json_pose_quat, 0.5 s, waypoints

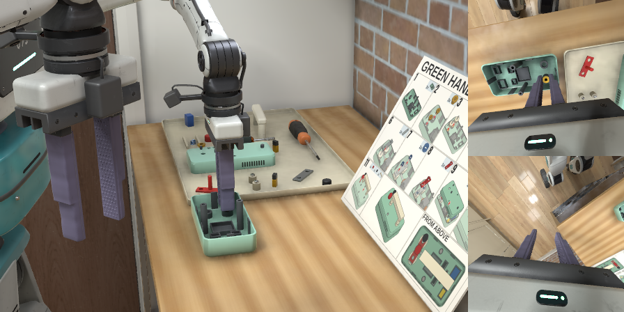R 323 -330 236, 0 0 -100, 52 85 0, 49. L 423 158 32, 0 0 -100, -24 97 0, 17. Base. Camera 529 -1031 574, -7 93 -36, 100 6 -3
{"right": {"position": [0.323, -0.330, 0.236], "rotation": [0.000, -0.271, -0.962, 0.001], "gripper": 0.049}, "left": {"position": [0.423, 0.158, 0.032], "rotation": [0.000, 0.120, -0.993, 0.002], "gripper": 0.017}, "base": [0.000, 0.000, 0.000]}

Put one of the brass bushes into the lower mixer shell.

{"left": {"position": [0.424, 0.159, 0.031], "gripper": 0.000}}
